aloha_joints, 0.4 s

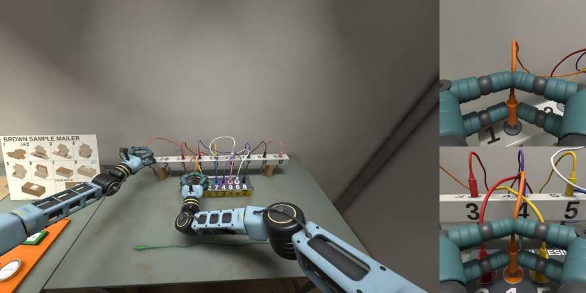R joints 62 -9 -108 59 -26 -79 -154, 609 94 904, 100 0 3, 0 -100 0, 0, tips 19 -5 108, 19 7 108, -19 11 107, -19 -10 107. L joints 65 58 -89 75 -106 -22 -84, 704 311 972, 93 -37 -1, -37 -93 -3, 0, tips 19 5 108, 19 -6 108, -19 -11 107, -19 11 107. Torso joints 678. Base. Camera 140 -1 1394, 81 -3 -59, -3 -100 0
[1.137, 1.011, -1.550, 1.308, -1.856, -0.389, -1.467, 0.00, 0.019, 0.005, 0.108, 0.019, -0.006, 0.108, -0.019, -0.011, 0.107, -0.019, 0.011, 0.107, 1.077, -0.159, -1.891, 1.033, -0.458, -1.383, -2.693, 0.00, 0.019, -0.005, 0.108, 0.019, 0.007, 0.108, -0.019, 0.011, 0.107, -0.019, -0.010, 0.107, 0.678, 0.000, 0.000, 0.000]

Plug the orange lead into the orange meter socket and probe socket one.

[1.121, 0.965, -1.576, 1.232, -1.890, -0.433, -1.424, 0.00, 0.019, -0.006, 0.099, 0.019, 0.011, 0.093, -0.019, 0.005, 0.094, -0.019, -0.005, 0.094, 1.038, -0.202, -1.910, 0.918, -0.477, -1.337, -2.648, 0.00, 0.019, 0.006, 0.099, 0.019, -0.010, 0.093, -0.019, -0.004, 0.095, -0.019, 0.004, 0.095, 0.677, 0.000, 0.000, 0.000]
